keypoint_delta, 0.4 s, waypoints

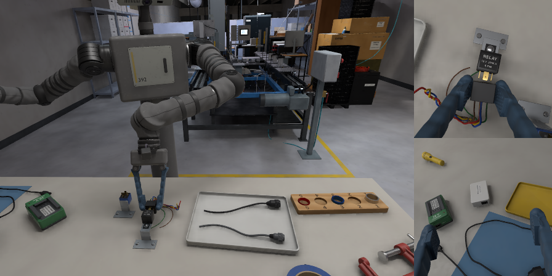R -799 305 651, 47 55 -69, -85 8 -52, 124. L -181 462 541, 0 91 -41, -100 0 0, 29. Camera 520, -2 42 91, 100 4 0

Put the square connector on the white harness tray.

L504498497523504510465504507
